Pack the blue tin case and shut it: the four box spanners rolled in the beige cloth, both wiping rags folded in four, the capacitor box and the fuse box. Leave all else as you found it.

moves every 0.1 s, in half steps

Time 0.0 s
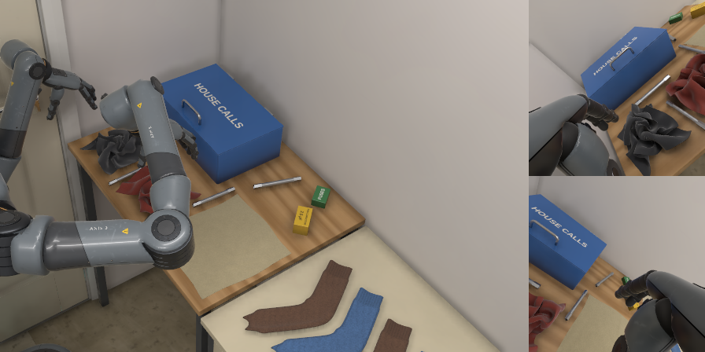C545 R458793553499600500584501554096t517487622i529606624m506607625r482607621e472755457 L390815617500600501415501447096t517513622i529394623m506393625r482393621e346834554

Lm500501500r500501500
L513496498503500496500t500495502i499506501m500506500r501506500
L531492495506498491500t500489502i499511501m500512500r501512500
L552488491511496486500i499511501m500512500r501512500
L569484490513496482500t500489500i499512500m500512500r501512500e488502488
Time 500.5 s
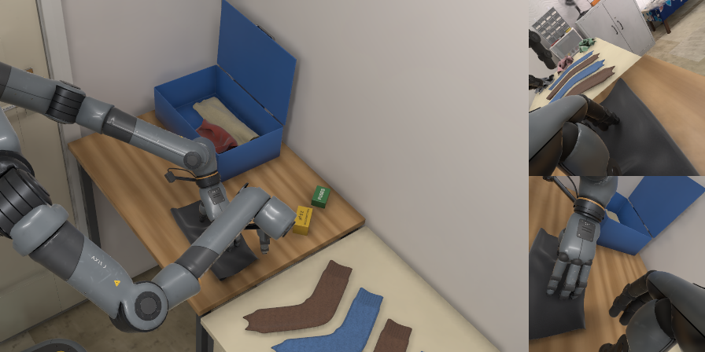C545 R520831524500600500505500600034t517521624i526572625m506572624r485572621e459782438 L490858550501600499447502585096t517514622i529398625m506394625r482393621e396779580

hold
hold
L500506498t500494502i500501500m500502500r500504500
L501506496t500492502i500503500m500505500r501506500
L503504494500500502500i500503500
L503506494t500495501i500501499m500505500r501506500
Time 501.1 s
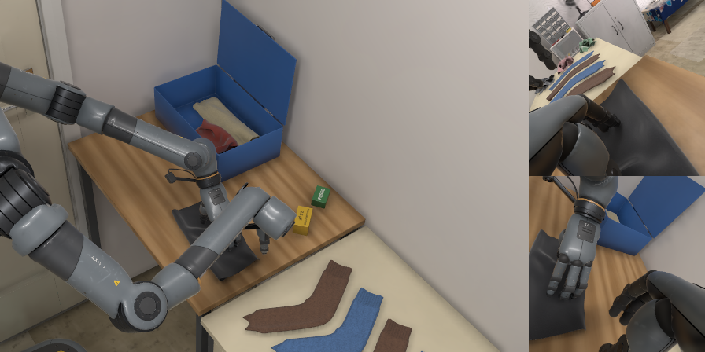C545 R520831524500600500505500600034t517521624i526572625m506572624r485572621e459782438 L490858550501600499447502585095t517511622i528402626m506396625r482398621e397779580

L503506494t500494501i500499499m500505500r501506500
L501506496t500492501i500498498m500505500r501506500
L501508496m500505500r501506500
L503508494t500494500m500505500r501506500
L503506492t500493500i500501499m500505500r501506500
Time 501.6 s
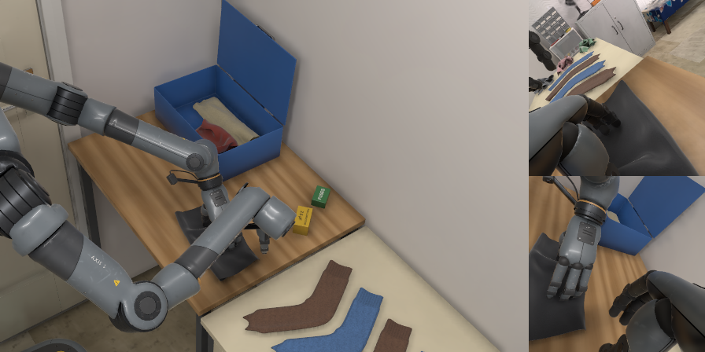C545 R520831524500600500505500600034t517521624i526572625m506572624r485572621e459782438 L491858548501600499447501585085t516505623i528403625m506404624r483408621e398779578

L503506494t500493500i500505500m500505500r501506500
L503506496t500492501m500505500r501506500
L501506494t500492501i500505500m500505500r500505500
L501506494t501492501i500505500m500505501r500505500
L501506494i500505500m500505500r500505500
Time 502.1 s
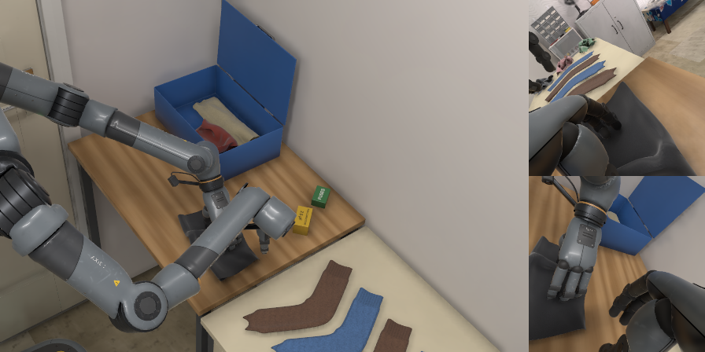C545 R520831524500600500505500600034t517521624i526572625m506572624r485572621e459782438 L492858547501600499447501585073t516499623i528410625m506410624r484416621e399778577

L503506494i500505500m500505500r500505500
L503506494i500505500m500505500r500505500
L501506494t501494500i500505500m500505500r500505500
L501506494i500505500m500505500r500505500
L501506494i500505500m500505500r500505500
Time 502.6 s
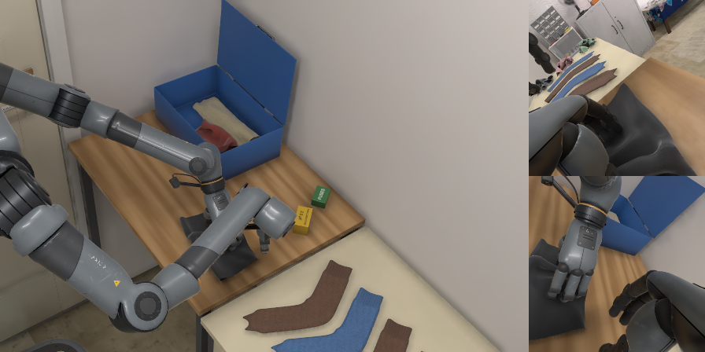C545 R520831524500600500505500600034t517521624i526572625m506572624r485572621e459782438 L493858545501600499447501585063t516496623i527417625m506417624r485424621e400778575

R500500500 L503506494t500494500i500505500m500505500r500505500
L503506494t500493500i500505500m500505500r500505500
L501506494i500505500m500505500r500505500
L501506494t501493500i500505500m500505500r500504500
L501506494t501493500i500505500m500505500r500504500
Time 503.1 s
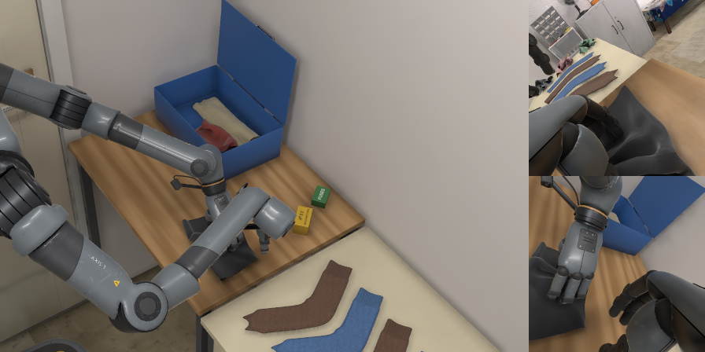C545 R520831524500600500505500600034t517521624i526572625m506572624r485572621e459782438 L494858544501600499447501585052t516492623i526424625m506424624r485431621e401778574

L503506494t501493500i500505500m500504500r500504500
L503506494t501493500i500505500m500504500r500504500
L501506494t500493500i500505500m500504500r500504500
L503506494t500493501i500505500m500504501r500504500
L503506494t500493501i500505500m500504501r500504500
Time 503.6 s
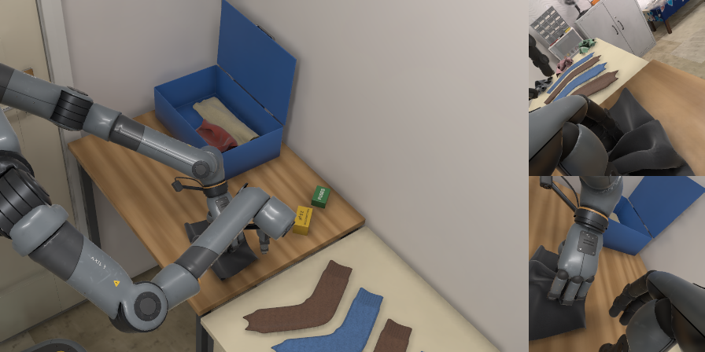C545 R520831524500600500505500600034t517521624i526572625m506572624r485572621e459782438 L495858542501600499447501585039t516486623i526431625m506431624r486437621e402777572

L501506494t501493500i500505500m500505500r500505500
L501508494t501492500i499505500m500505500r500505500
L503508494t501492500i499506500m500506500r500505500
L503508494t501492500i499506500m500505500r500505500
L503508494t501492500i499506500m500505500r500505500
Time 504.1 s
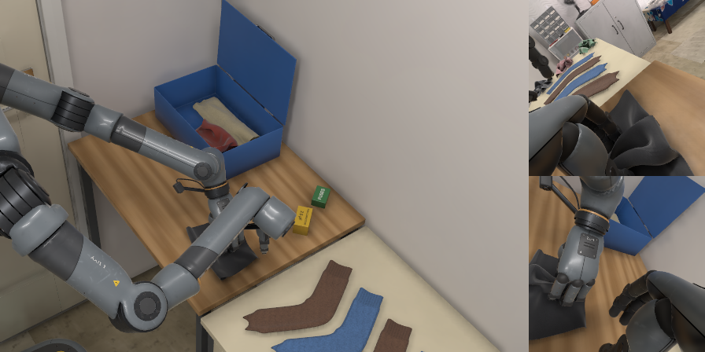C545 R520831524500600500505500600034t517521624i526572625m506572624r485572621e459782438 L496857541501600500447501585026t516481624i525439625m506438625r487444621e403776570

L501508494t501491500i499506500m500506500r500505500
L501508494t501496500i499506500m500505500r500505500
L501508496i499507499m500506499r500505500
Li499507499m500506499r500505500
Li499507499m500505500
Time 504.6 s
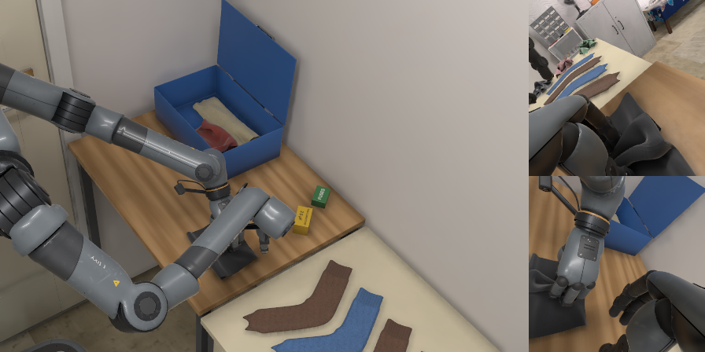C545 R520831524500600500505500600034t517521624i526572625m506572624r485572621e459782438 L496857540501600500447501585016t516479624i524447625m506446624r487450622e404776569

Lm500505500
Lm500505500
Lt501486498i500503499m500501499
Lt502475494i499509496m500503497
Lt503465489i499515493m500506496
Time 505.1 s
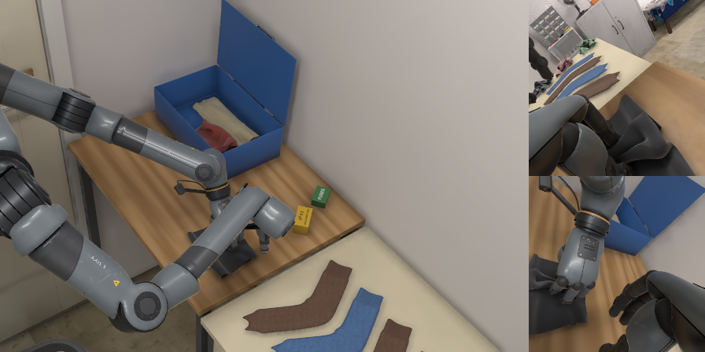C545 R520831524500600500505500600034t517521624i526572625m506572624r485572621e459782438 L496858540501600500447501585004t516472624i523453624m506451623r487452621e404776569

Lt504469489i499515493m500507497
hold
Lt504470489i499516492m500508497
Lt504469488m500509496
hold
Lt504469488
L498506502t504472490i499513494m500506497r500498500
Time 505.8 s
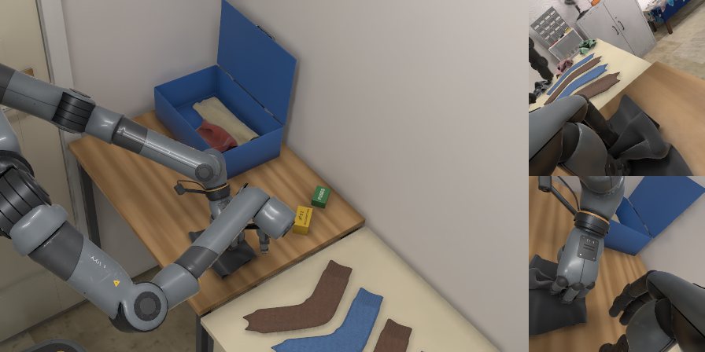C545 R520831524500600500505500600034t517521624i526572625m506572624r485572621e459782438 L496858540501600499447501585001t516470624i524453624m506452624r487452621e404776569

L495506503t502486496i500496501m500494500r499493500
L495506505t501506500i502478503m500481501r498477501
L495506507t501514500i503473500m500477501r498474500
L495506507t501518500i502474499m500480500r498481500
L495506505i502478498m500484499r499490499
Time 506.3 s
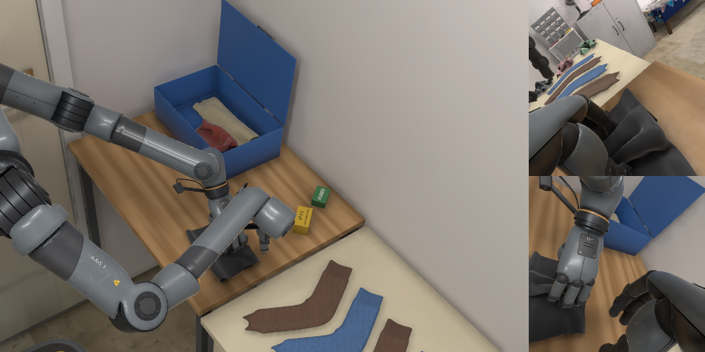C545 R520831524500600500505500600034t517521624i526572625m506572624r485572621e459782438 L496858541501600499447501585025t517475623i525435625m506434625r485430622e403777570

L495506507t500509500i501487498m500488499
L495506507t500506500i500499500m500494500
L494504509i500504501m500500501
L494504509t500501501i500501502m500499501r500501500
L494506509t500492500i500502500m500501500
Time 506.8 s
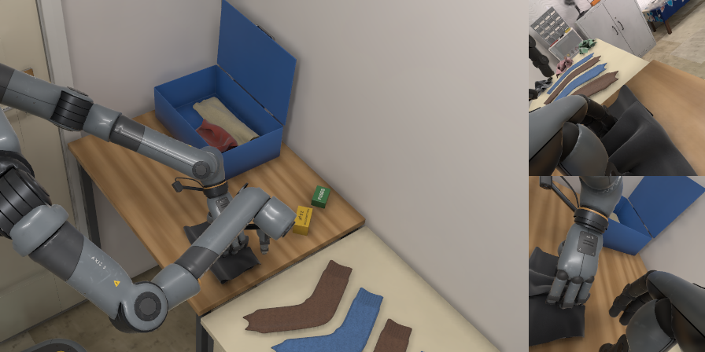C545 R520831523500600500505500600034t517521624i526572625m506572624r485572621e459782438 L495858542501600499447501585046t517484623i526422625m506421625r485424621e402777572

L494506509t501485499i500504500m500502500
L494506509t501483497i500507499m500504499
L495506505t501488498r500501500
L495504505t500496500m500503500r500503500
Lt500502501i500501500r500504500
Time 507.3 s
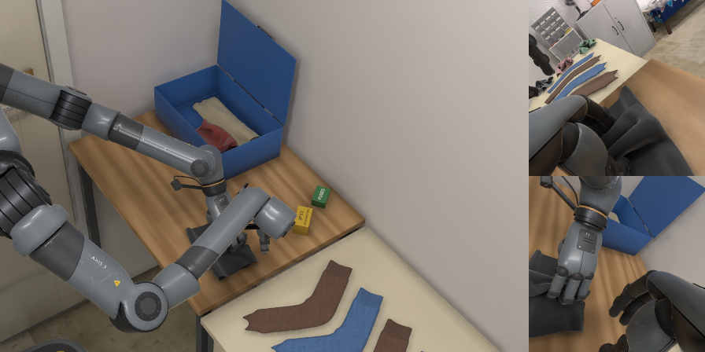C545 R520831524500600500505500600034t517521624i526572625m506572624r485572621e459782438 L494858544501600499447501585026t518467621i526427624m506424624r485426621e401778574

Lt499504501r500504500
Lt499504501m500502500r500503500
Li500499500
Lt500503501m500501500
Lt500503501
Lt500504501
Li500499501
L497504504t499511503i501493502m500493502r499493501
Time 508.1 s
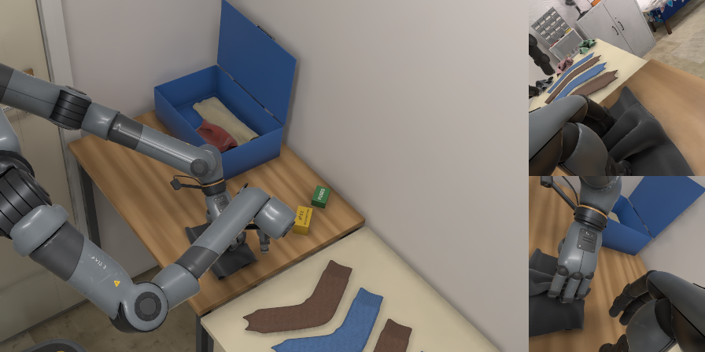C545 R520831524500600500505500600034t517521624i526572625m506572624r485572621e459782438 L494858544501600499447501585029t517471622i526426624m506426624r485430621e401778574

L497504508t499528502i502482502m500479502r498477502
L494506509t500535500i503472499m500473500r497469501
L492508509t501537497m500474499r497472499
L492508509t501530494i501488498m500479497r498483497
L494506509t501521493i501494498m500485497
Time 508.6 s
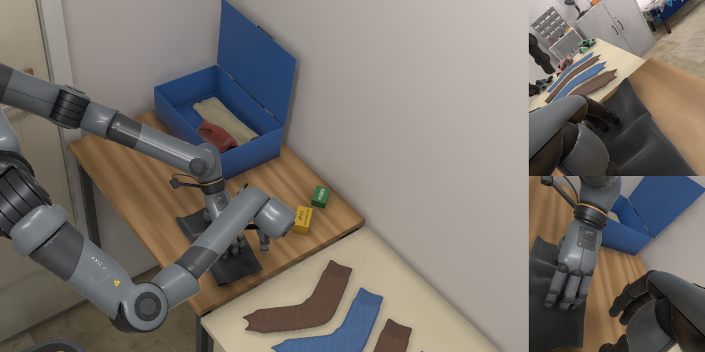C545 R520831523500600500505500600034t517521624i526572625m506572624r485572621e459782438 L493858545501600499447501585093t517507623i529398624m506397625r482398622e400778575

L495504507t501513495r500497499
L497502506t500504498
L497500506t500494503i500499500m500501501
L497500506t499491504m500506502
L495500505m500507502
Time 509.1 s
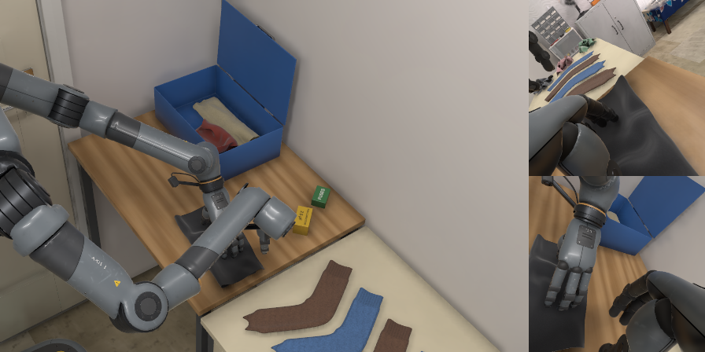C545 R520831524500600500505500600034t517521624i526572625m506572624r485572621e459782438 L492858547501600499447501585096t517518620i529394623m506387623r482393621e399779576

L495500505t500494502m500506501
L495502505t500495502m500505501
L497504506
L497504506m500504501
L495504507
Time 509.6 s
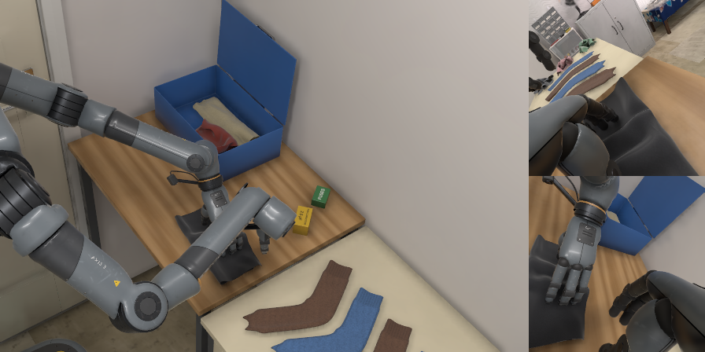C545 R520831524500600500505500600034t517521624i526572625m506572624r485572621e459782438 L491858548501600499447501585096t517513622i529394623m506392624r482393621e398779578

L494504509t500498501
L494504509
L495506507e496498509
L495506507t501500500m500501500
L494506509t501501500
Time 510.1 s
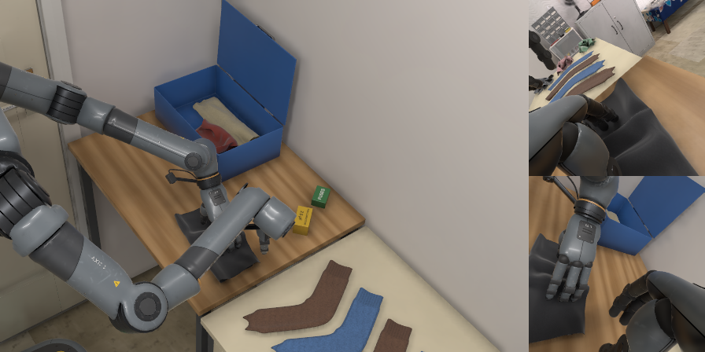C545 R520831523500600500505500600034t517521624i526572625m506572624r485572621e459782438 L490858549501600499447501585096t517511623i529394623m506394625r482393621e397779580

L494506509
Lt501502499
hold
Lt500502499
Lt500502499m500501500
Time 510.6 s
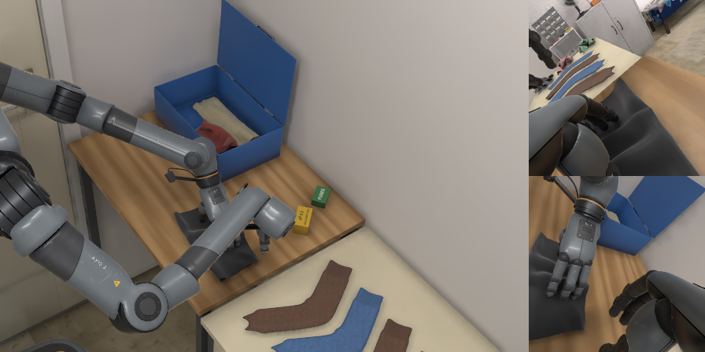C545 R520831524500600500505500600034t517521624i526572625m506572624r485572621e459782438 L489858550501600499447501585096t517512622i529394623m506393624r482393621e396779581

Lm500500501
Lt500502500
L498496502
L498482502500498500500m500501500
L500464502t500499500
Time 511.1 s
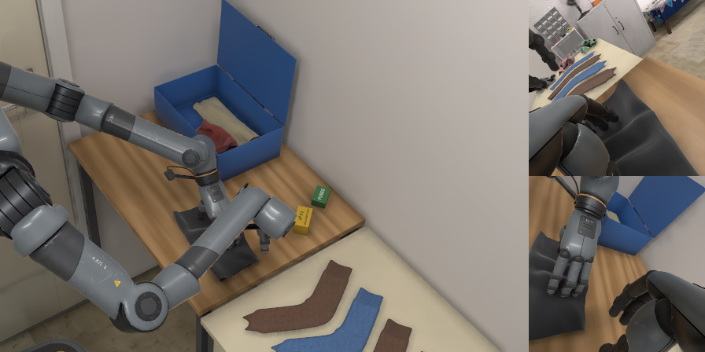C545 R521831524500600500505500600034t517521624i526572625m506572624r485572621e459782438 L489855551501600499446502584096t517514621i529394623m506394625r482393621e395779582

L500450502502498500500m500500499
L500444500502498500500
L500446500502498502500m500499500
L500452502502498502500
L500464502500498500500
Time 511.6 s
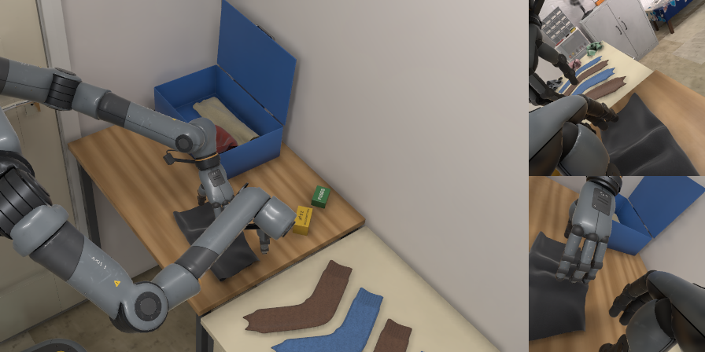C545 R520831524500600500505500600034t517521624i526572625m506572624r485572621e459782438 L489842551500600500444500583096t517513621i529394623m506393625r482393621e392777589

L500478500
hold
hold
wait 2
L498500500
L497500495500498500500
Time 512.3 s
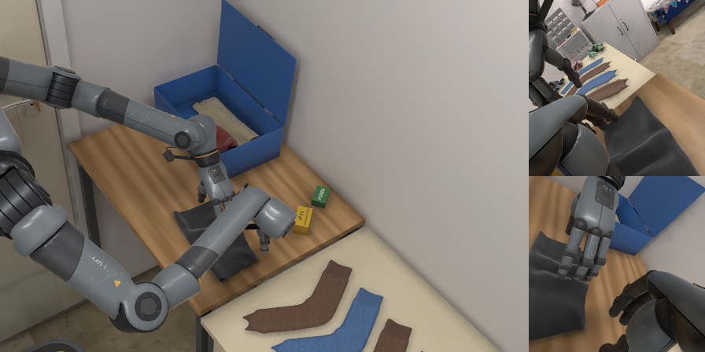C545 R520831524500600500505500600034t517521624i526572625m506572624r485572621e459782438 L489840551500600500444500583096t517513621i529394623m506393625r482393621e392776590

L492498488498494502500e487516496
L487494483496492501500e474534487
L482490485494486499500e463548481
L479486494494478497500e450558475
L476480512496470497500e441564467
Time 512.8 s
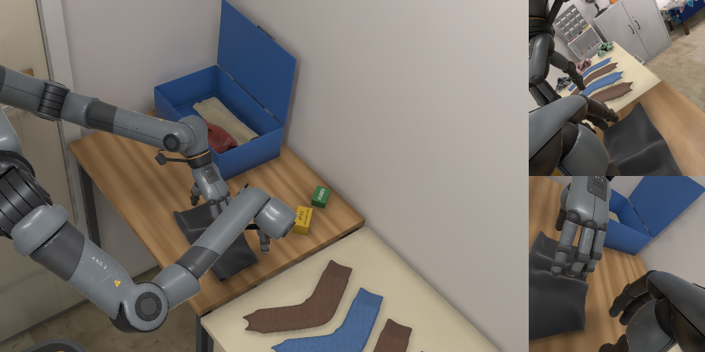C545 R521831524500600500505500600034t517521624i526572625m506572624r485572621e459782438 L485838547501600496435504576096t517513621i529394623m506393625r482393621e384786587

L471478538496462497500e434564462
L464478567498452500500e426560456
L453480593500444502500e423554452
L440486611504438503500e424546450
L426492617505438505500e428538451
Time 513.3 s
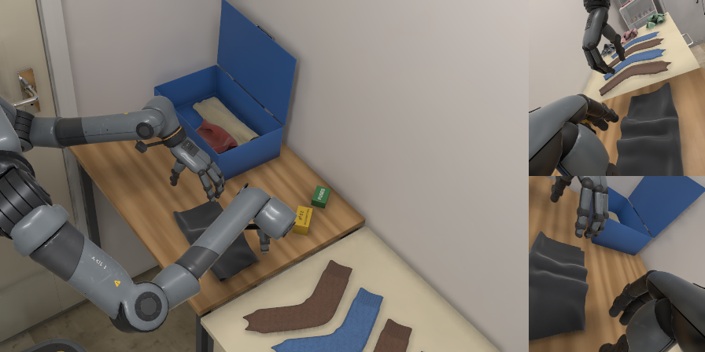C545 R521831524500600500505500600034t517521624i526572625m506572624r485572621e459782438 L474832567505600495407506537096t517513621i529394623m506393625r482393621e363802575

L419496612505444507500e437528456
L422500596505450509500e450518463
L436500572505462507500e462512471
L460500542503478505500e478506484
L485500518
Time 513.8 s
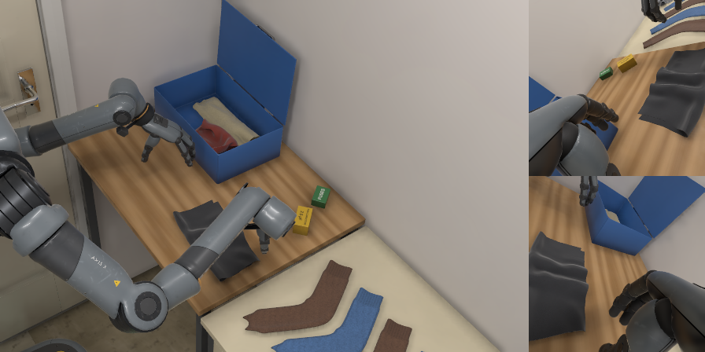C545 R520831524500600500505500600034t517521624i526572625m506572624r485572621e459782438 L456831590501600499400501497096t517513621i529394623m506393625r482393621e350807565

L497500504502498502500
hold
hold
hold
hold
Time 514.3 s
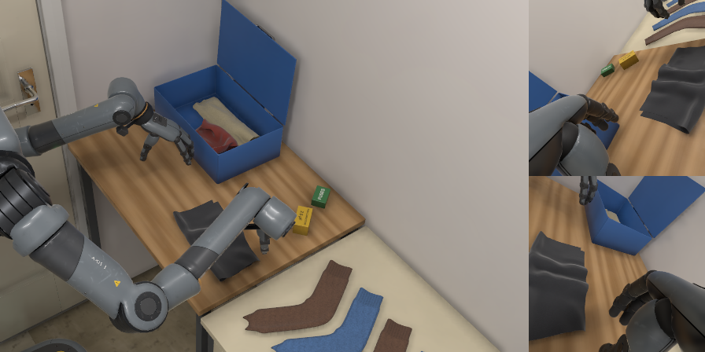C545 R520831524500600500505500600034t517521624i526572625m506572624r485572621e459782438 L456831591500600500400500496096t517513621i529394623m506393625r482393621e350807565

R487502514500494500500t500498500i500503500m500503500r500503500
R473506528500488500500t500493500i501507500m500507500r499507500
R458510541500482500500m500507500
R450512550500476500500
R446512555500474500500
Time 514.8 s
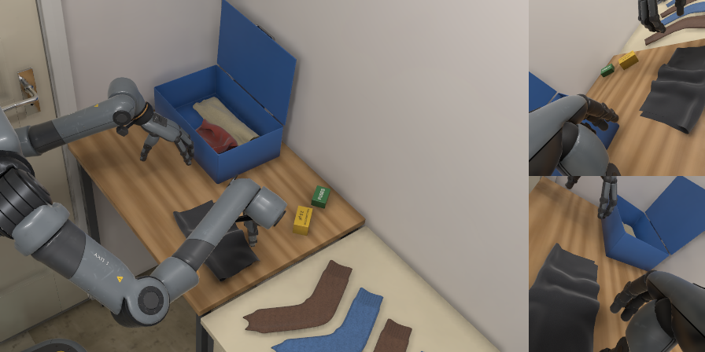C545 R511833534500600500489500599048t517515624i526579625m506579624r485579621e459783442 L456831591500600500400500496096t517513621i529394623m506393625r482393621e350807565

R446514555500474500500
R446516553500478500500
R448518554500480500500
R447520556500480500500 L500500500
R447520556500482500500
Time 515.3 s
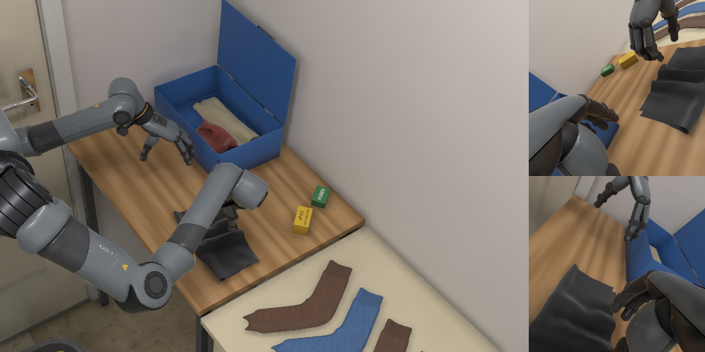C545 R497838547500600500470500596048t517514624i526579625m506579624r485579621e459785452 L456831591500600500400500496096t517513621i529394623m506393625r482393621e350807565

R447520556502482500500
R448520554502482500500
R450518554500482500500
R450518552500482500500
R457516545502486500500
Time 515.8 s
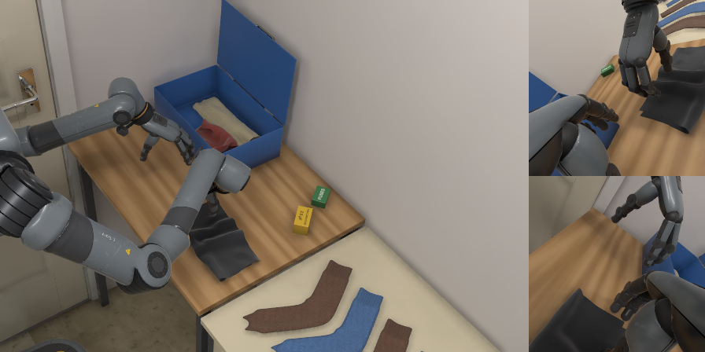C545 R482844564500600500453500588048t517514624i526579625m506579624r485579621e457787464 L456831591500600500400500496096t517513621i529394623m506393625r482393621e350807566

R470512533502490500500
R485506516500494500500
hold
hold
R500500500
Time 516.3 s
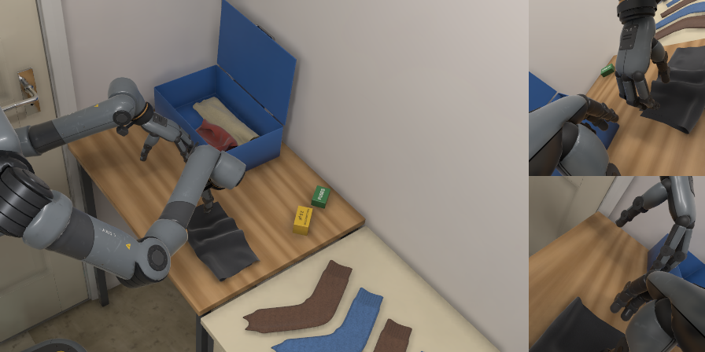C545 R479845567500600501450499586048t517514624i526579625m506579624r485579621e457787468 L456831591500600500400500496096t517513621i529394623m506393625r482393621e350807566

hold
hold
hold
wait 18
R497506504500498500500t500496500i500504500m500504500r500504500
R494512509t500495500i501506500m500505500r499506500
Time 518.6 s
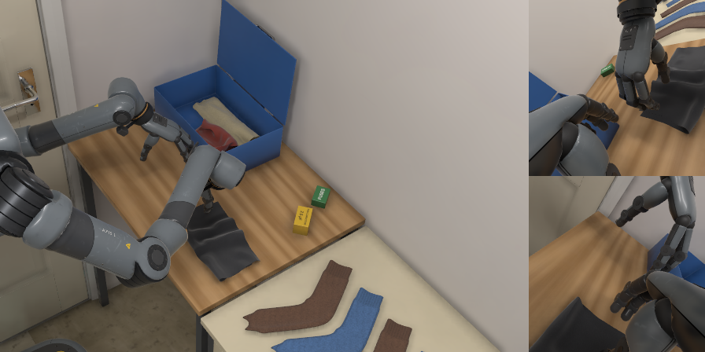C545 R479845567500600501449499586049t517514624i527579625m506580624r484580621e456787469 L456831591500600500400500496096t517513621i529394623m506393625r482393621e350807566

R491518515500496500500t500495500
R489522516500494500500
R492528511m500501500
R495530505
R498526502
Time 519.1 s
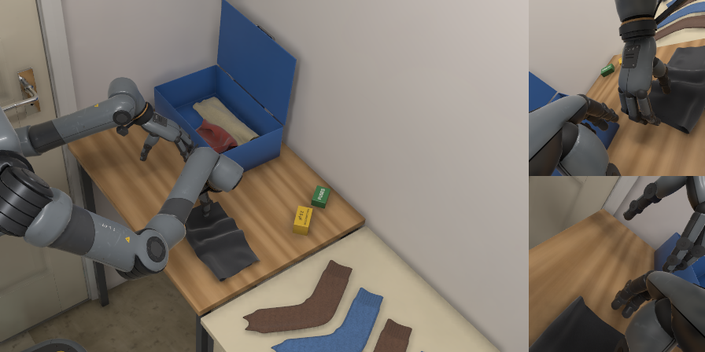C545 R477852570499600501447499585059t517509624i527585625m506584624r484585621e455787473 L456831591500600500400500496096t517513621i529394623m506393625r482393621e350807566

R500520500
R500510500
hold
hold
R500502500
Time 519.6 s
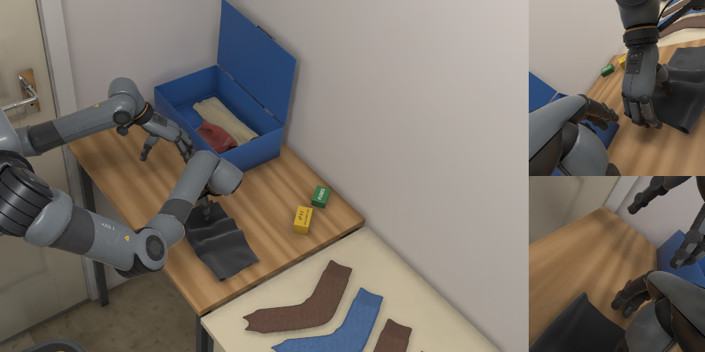C545 R477855570500600501447499585059t517509624i527585625m506584624r484585621e454787474 L456831591500600500400500496096t517513621i529394623m506393625r482393621e350807566

R500506500
R500508500
R500510500
R500512500
R500512498
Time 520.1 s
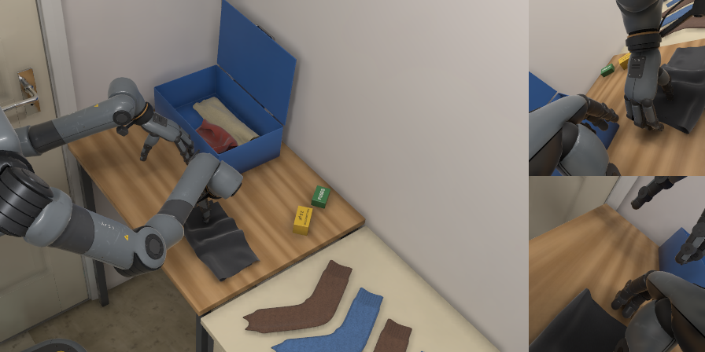C545 R477857571500600501447499585059t517509624i527585625m506584624r484585621e454788475 L456831591500600500400500496096t517513621i529394623m506393625r482393621e350807566

R500508500
R500506500
hold
R500506498
Rt500501500
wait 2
R501506496t500504500i500497500m500497500r500497500
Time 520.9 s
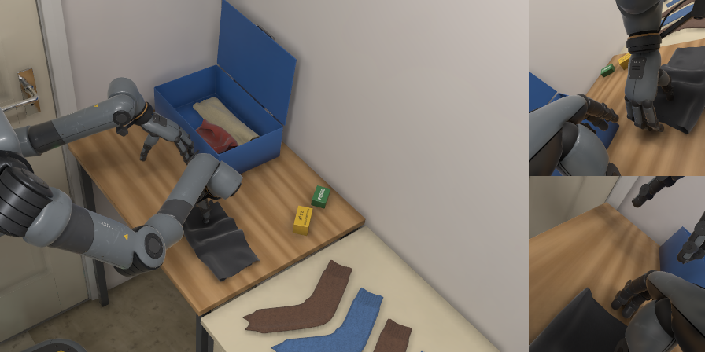C545 R477858571500600500447500585060t517509623i527585625m506584624r484585621e453788476 L456831591500600500400500496096t517513621i529394623m506393625r482393621e350807566

R503506494t500506500i500495500m500495500r500495500
R503506492
R503506492t500505500i500495500m500495500r500495500
R503506492t500505500i500495500m500495500r500495500
R503506492t500504500i500495500m500495500r500495500
